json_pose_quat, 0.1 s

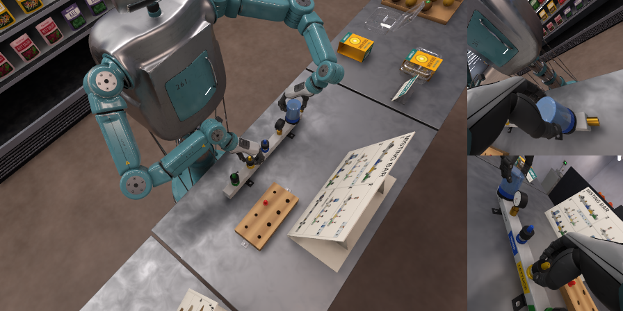R 389 -28 87, 1 0 -100, 82 57 1, 25, tips 15 26 124, 21 67 125, 4 66 126. L 389 245 120, 0 -1 -100, 84 54 0, 48, tips 16 -13 125, 21 -77 126, 4 -75 126. Base. Camera 775 -449 1049, -39 35 -85, 76 64 -9
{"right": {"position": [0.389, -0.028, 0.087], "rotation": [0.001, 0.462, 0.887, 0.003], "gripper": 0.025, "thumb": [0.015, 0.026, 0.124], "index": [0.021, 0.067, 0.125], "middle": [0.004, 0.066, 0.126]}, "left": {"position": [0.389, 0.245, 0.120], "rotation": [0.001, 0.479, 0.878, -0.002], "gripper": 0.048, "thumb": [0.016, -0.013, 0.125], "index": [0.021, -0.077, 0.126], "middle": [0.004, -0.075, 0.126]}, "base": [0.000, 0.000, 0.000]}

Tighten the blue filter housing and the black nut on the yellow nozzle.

{"right": {"position": [0.390, -0.028, 0.087], "rotation": [0.001, 0.462, 0.887, 0.000], "gripper": 0.011, "thumb": [0.016, 0.031, 0.124], "index": [0.021, 0.065, 0.125], "middle": [0.004, 0.064, 0.125]}, "left": {"position": [0.390, 0.245, 0.120], "rotation": [0.000, 0.480, 0.877, 0.001], "gripper": 0.034, "thumb": [0.015, -0.018, 0.124], "index": [0.021, -0.073, 0.125], "middle": [0.004, -0.073, 0.125]}}
